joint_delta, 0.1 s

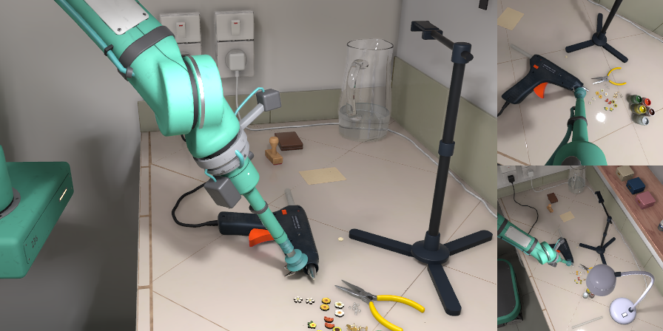R joints 30 -1 45 84 25 43 66, 623 -202 29, 46 15 -88, 66 -72 22, 40. Torso joints 442. Camera 552 -859 498, 0 90 -43, 100 -1 -1

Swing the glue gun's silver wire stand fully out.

R491519478503459502615500
